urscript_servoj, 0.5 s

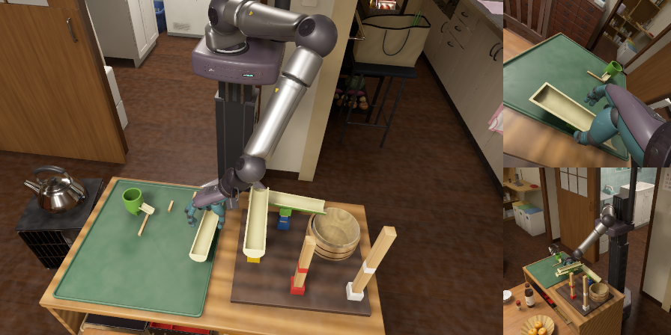R joints -50 82 -40 88 12 31 116, 535 48 70, 14 0 -99, 4 -100 0, 63, tips 15 8 124, 23 86 126, 6 86 125, -10 41 66, -21 39 60. Torso joints 875. Base. Camera 1071 245 853, -71 -10 -70, -18 98 4
servoj([-0.8797, 1.4379, -0.7059, 1.5383, 0.2102, 0.5399, 2.0284])
rq_move(87)
set_thumb([0.015, 0.008, 0.124])
set_index([0.023, 0.086, 0.126])
set_middle([0.006, 0.086, 0.125])
set_ring([-0.010, 0.041, 0.066])
set_little([-0.021, 0.039, 0.060])
set_torso([0.875])
set_base([0.000, 0.000, 0.0000])

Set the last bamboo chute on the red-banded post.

servoj([-0.8747, 1.4645, -0.7004, 1.5187, 0.2157, 0.5342, 2.0378])
rq_move(92)
set_thumb([0.015, 0.010, 0.124])
set_index([0.023, 0.084, 0.126])
set_middle([0.006, 0.083, 0.125])
set_ring([-0.010, 0.041, 0.065])
set_little([-0.021, 0.039, 0.059])
